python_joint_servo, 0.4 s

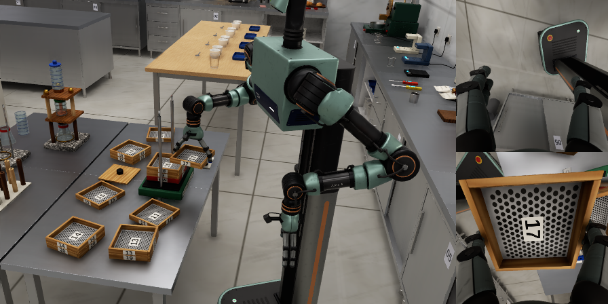R joints -24 41 124 37 -92 57, 301 -351 197, 0 0 -100, 81 -59 0, 126, tips 0 -81 142, 12 84 140, -12 84 140. L joints -59 23 137 12 -77 92, 123 281 162, 0 0 -100, -27 -96 0, 126, tips 0 75 145, 12 -74 147, -12 -74 147. Torso joints 846. Base. Camera 658 1312 1085, -26 -85 -45, -96 27 4
right.servo_j([-0.418, 0.721, 2.156, 0.648, -1.612, 1.002])
right.gripper.move(0.126)
right.move_thumb(0.000, -0.081, 0.142)
right.move_index(0.012, 0.084, 0.140)
right.move_middle(-0.012, 0.084, 0.140)
left.servo_j([-1.024, 0.409, 2.400, 0.212, -1.343, 1.601])
left.gripper.move(0.126)
left.move_thumb(0.000, 0.075, 0.145)
left.move_index(0.012, -0.074, 0.147)
left.move_middle(-0.012, -0.074, 0.147)
torso.move(0.846)
base.move(0.000, 0.000, 0.000)

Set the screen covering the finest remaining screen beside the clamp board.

right.servo_j([-0.409, 0.705, 2.155, 0.636, -1.624, 0.994])
right.move_thumb(0.000, -0.052, 0.151)
right.move_index(0.012, 0.058, 0.149)
right.move_middle(-0.012, 0.058, 0.149)
